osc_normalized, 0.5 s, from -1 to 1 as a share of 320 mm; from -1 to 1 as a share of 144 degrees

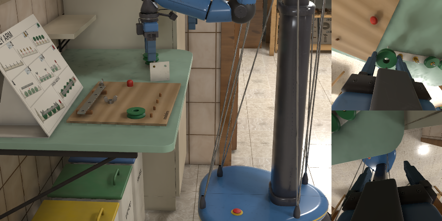R 271 -177 131, 0 0 -100, -4 -100 0, 94. L 406 194 99, 0 1 -100, 25 -97 -1, 55. Base. Camera 177 1997 597, 9 -93 -36, -100 -9 -2

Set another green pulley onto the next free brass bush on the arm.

[0.000, 0.000, 0.000, 0.000, 0.000, 0.000, -1.00, 0.013, -0.391, -0.063, 0.000, 0.000, 0.000, -0.04, 0.000, 0.000, 0.000]
